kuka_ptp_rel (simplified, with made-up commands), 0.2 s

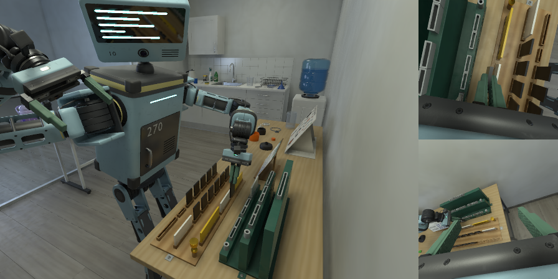R joints 114 116 -40 138 121 -85 -141, 222 -402 519, 74 18 -64, 1 -97 -25, 110. L joints 84 26 -85 101 -99 70 -16, 424 5 155, 0 -37 -93, -100 0 0, 5. Torso joints 505. Base. Camera 660 -675 632, -42 82 -38, 89 45 -1

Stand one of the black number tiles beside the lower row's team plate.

L: PTP_REL {A1 -0.56, A2 0.40, A3 0.66, A4 -6.71, A5 2.22, A6 -0.54, A7 -7.62}
L: GRIP(0.0)
